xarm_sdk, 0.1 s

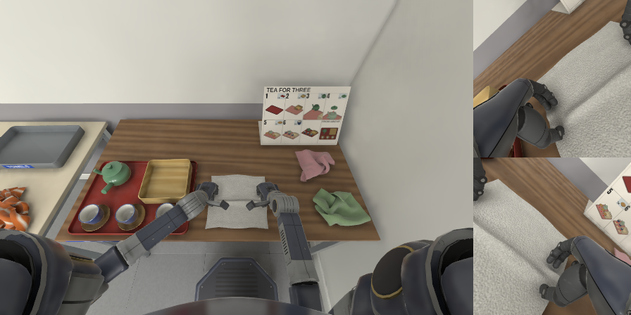R 413 -111 16, 0 6 -100, 99 13 0, 37, tips 15 20 124, 23 73 125, 6 72 125, -10 40 65, -22 39 58. L 416 103 16, 0 -7 -100, -99 12 -1, 37, tips 15 -22 124, 24 -74 125, 6 -73 124, -10 -40 66, -22 -39 59. Base. Head 0 54. Camera 103 0 766, 58 0 -81, 0 -100 0
right.set_servo_cartesian([413.1, -110.9, 16.3, 179.8, -3.3, 97.3])
right.set_gripper_position(330)
right.move_thumb(15.1, 20.1, 123.8)
right.move_index(23.5, 73.2, 124.9)
right.move_middle(6.2, 71.5, 124.7)
right.move_ring(-10.0, 39.5, 64.8)
right.move_little(-21.5, 39.4, 58.3)
left.set_servo_cartesian([415.7, 102.9, 16.2, -179.4, -3.7, -97.2])
left.set_gripper_position(325)
left.move_thumb(15.0, -21.5, 124.0)
left.move_index(23.6, -73.7, 125.1)
left.move_middle(6.1, -72.8, 124.5)
left.move_ring(-9.8, -40.3, 66.1)
left.move_little(-21.6, -39.0, 58.6)
base.move(0.0, 0.0, 0.0)
head.move(-0.1, 54.5)

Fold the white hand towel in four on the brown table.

right.set_servo_cartesian([412.5, -110.6, 13.7, 180.0, -3.4, 97.3])
right.set_gripper_position(190)
right.move_thumb(16.1, 36.1, 120.8)
right.move_index(23.5, 66.2, 123.9)
right.move_middle(6.2, 65.5, 122.7)
right.move_ring(-10.0, 40.5, 63.8)
right.move_little(-21.5, 39.4, 57.3)
left.set_servo_cartesian([414.9, 104.2, 12.3, -179.6, -3.6, -97.2])
left.set_gripper_position(192)
left.move_thumb(16.0, -36.5, 121.0)
left.move_index(22.6, -66.7, 124.1)
left.move_middle(6.1, -66.8, 123.5)
left.move_ring(-9.8, -40.3, 64.1)
left.move_little(-20.6, -39.0, 57.6)
